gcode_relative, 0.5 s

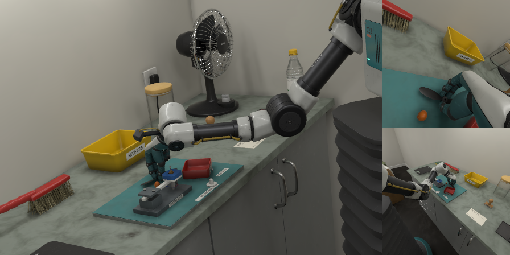R 577 -412 27, 3 1 -100, 36 -93 1, 10, tips 15 33 124, 24 57 125, 6 59 125, -10 43 56, -22 42 51. Base. Camera 709 1344 742, -13 -94 -31, -97 18 -14

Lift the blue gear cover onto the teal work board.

G91 G1 X-0.1 Y-0.2 Z8.6 A0.0 B0.0 C-0.5 S51.7
M100 (thumb) -0.1 -19.8 0.5
M100 (index) 0.1 20.9 0.2
M100 (middle) 0.1 20.1 0.3
M100 (ring) 0.2 -2.8 7.9
M100 (little) 0.8 -2.4 6.4
